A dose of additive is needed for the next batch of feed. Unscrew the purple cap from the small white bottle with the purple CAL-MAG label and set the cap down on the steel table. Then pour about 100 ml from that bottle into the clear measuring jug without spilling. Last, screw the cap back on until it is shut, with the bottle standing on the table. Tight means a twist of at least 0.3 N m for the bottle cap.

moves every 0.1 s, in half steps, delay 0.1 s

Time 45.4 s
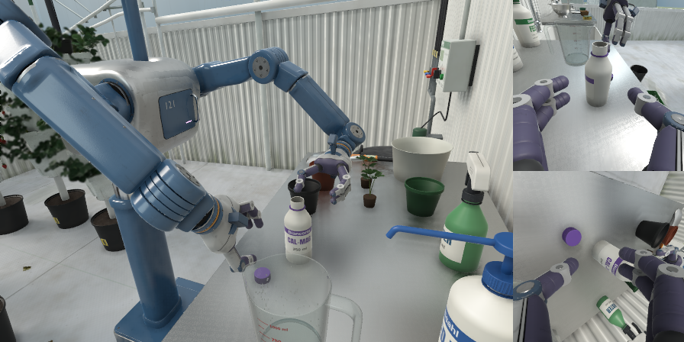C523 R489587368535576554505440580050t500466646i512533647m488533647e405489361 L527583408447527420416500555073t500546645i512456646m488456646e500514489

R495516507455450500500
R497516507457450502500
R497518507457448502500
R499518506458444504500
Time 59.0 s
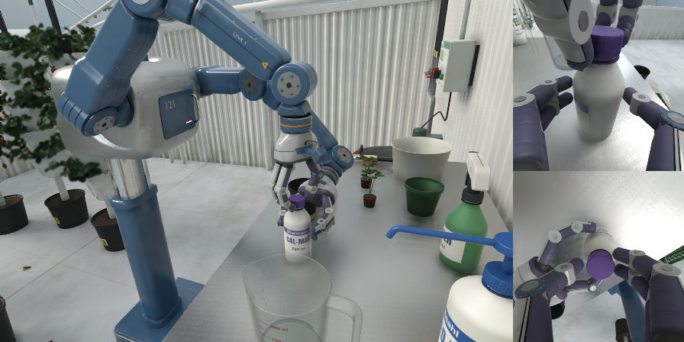C523 R514576387500600499414499449049t500466645i512532646m488533647e446472416 L514592388447527420417500555071t500544645i512456647m488455647e493524478

Rm500503500 Lt500503500i500498499
Lt500499500
hold
hold
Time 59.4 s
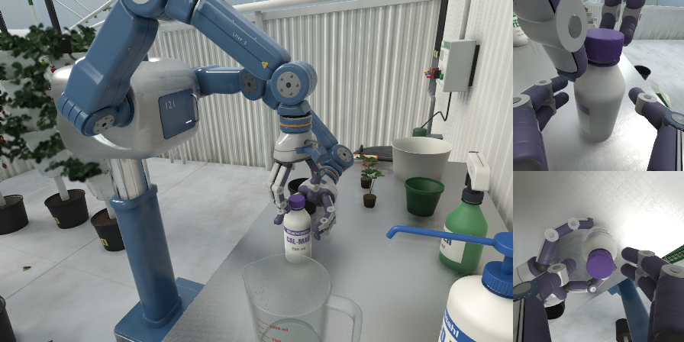C523 R513576387500600499414499449056t500463645i512536646m488536647e446472416 L514592388447527420416500555075t500547645i512455646m488454647e493523478

hold
hold
hold
R498496502
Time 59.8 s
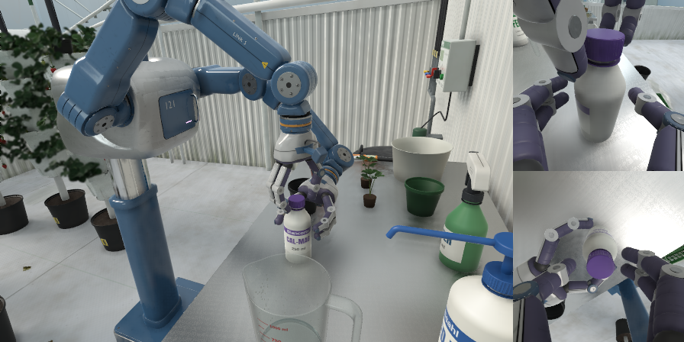C523 R514576387500600499414499449056t500463645i512536646m488536647e446472416 L514592388447527420416500555075t500547645i512454646m488454647e493523478

R498490502
R495474503
R495456503 L486498508
R495434503 L489496514
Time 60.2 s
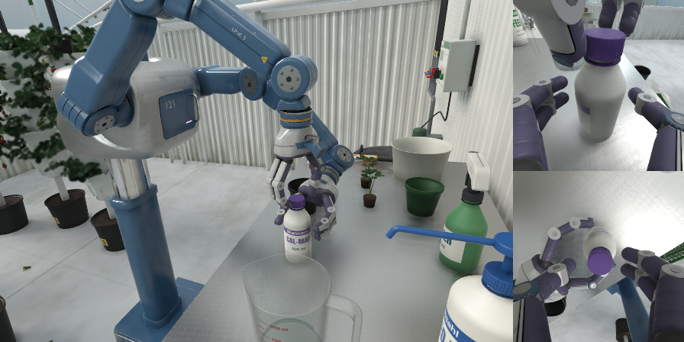C523 R514571387500600499414500449056t500463645i512536646m488536647e444470416 L514592388447527420416500555075t500547645i512454646m488454647e493523478

R495420503 L494492521
R495416503 L504488531
R495424503 L513486541
R497442504 L519478550
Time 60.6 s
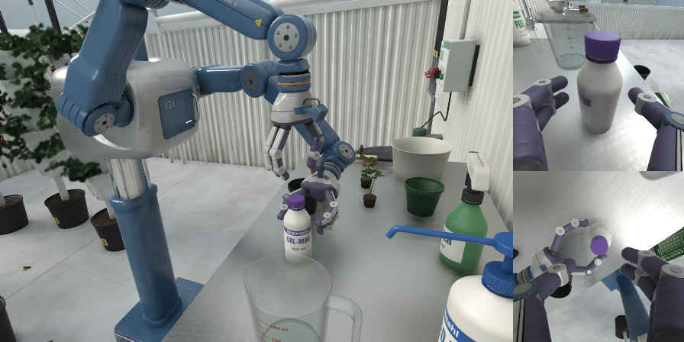C523 R513555387500600499414500449056t500463645i512536646m488536647e439466418 L517590392447527420416501555075t500546645i512454646m488454647e494522479

R497462504 L520468555
R498480502 L520458553
R496492501 L519452548
L511456539500502500500
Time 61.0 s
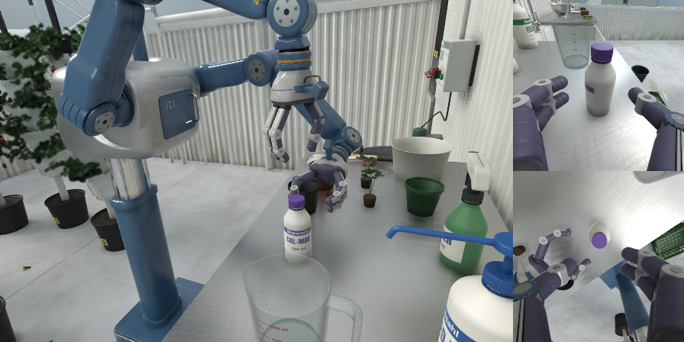C523 R514548387500600499414499449056t500463645i512536646m488536647e437464419 L524581404447527419416501555075t500546645i512454646m488454647e498512486

R495498503 L503468525
L497482514
L493494507
L491496504
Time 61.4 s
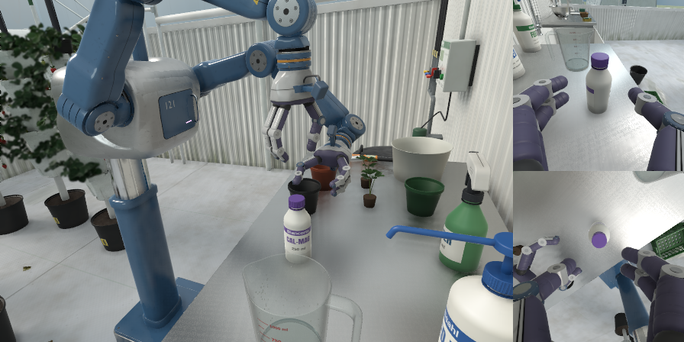C523 R514548387500600499414499449056t500463645i512536646m488536647e437464419 L526577407447528420417501555075t500546645i512454646m488454647e498509488

hold
hold
hold
hold
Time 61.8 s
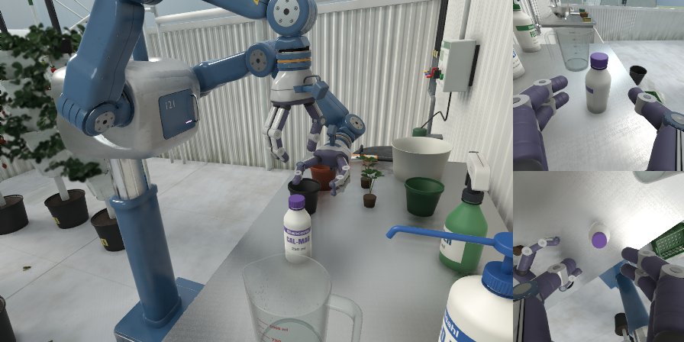C523 R514548387500600499414499449056t500463645i512536646m488536647e437464419 L526577407447528420417501555075t500546645i512454646m488454647e498509488

hold
hold
hold
hold
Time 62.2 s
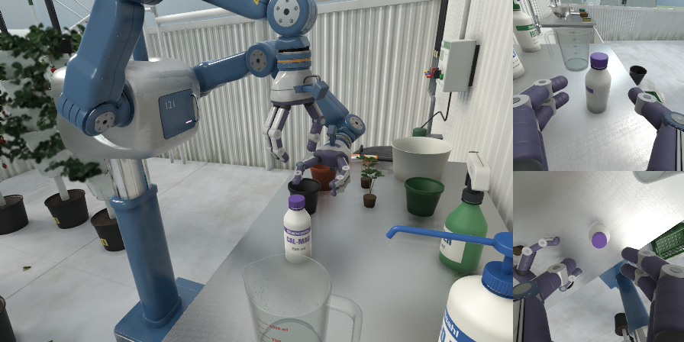C523 R514548387500600499414499449056t500463645i512536646m488536647e437464419 L526577407447528420417500555075t500546645i512454646m488454647e498509488

hold
hold
hold
hold
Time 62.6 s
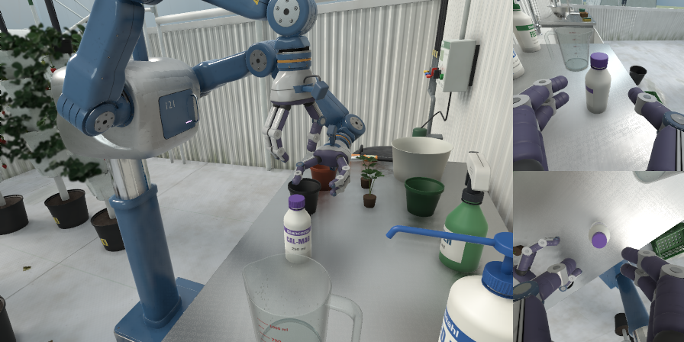C523 R514548387500600499414499449056t500463645i512536646m488536647e437464419 L526577407447528420417501555075t500546645i512454646m488454647e498509488

hold
hold
hold
hold
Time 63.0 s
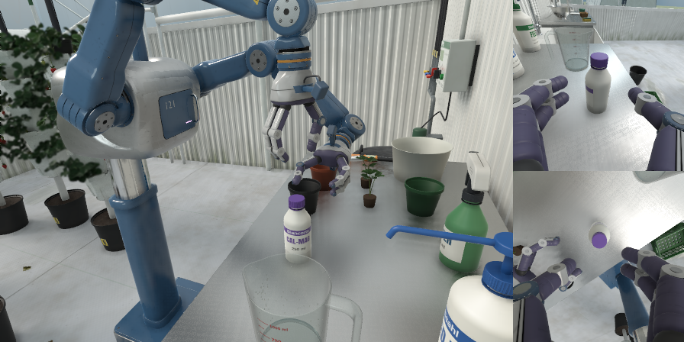C523 R514548387500600499414499449056t500463645i512536646m488536647e437464419 L526577407447528420417501555075t500546645i512454646m488454647e498509488

done
